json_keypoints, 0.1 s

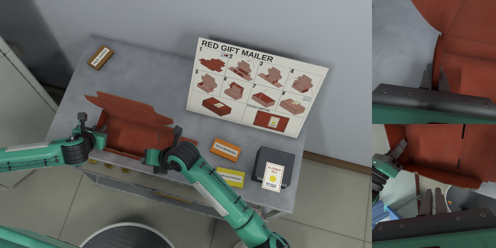R 448 -2 100, -6 62 -78, 24 -75 -61, 7. L 531 207 31, 67 3 -74, 4 -100 0, 9. Base. Camera 205 -214 1263, 33 10 -94, 31 -95 1
{"right": {"points": [455.3, -76.0, 194.2, 444.8, 8.7, 108.8, 451.4, -11.7, 92.0]}, "left": {"points": [451.3, 202.9, 120.2, 532.1, 192.4, 30.9, 530.8, 221.3, 31.1]}, "base": [0.0, 0.0, 0.000]}

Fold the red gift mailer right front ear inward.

{"right": {"points": [452.0, -91.3, 192.6, 445.2, -1.8, 111.6, 443.2, -23.4, 93.0]}, "left": {"points": [451.2, 202.8, 119.8, 531.9, 196.6, 30.6, 531.0, 217.1, 30.7]}, "base": [0.0, -0.1, 0.000]}
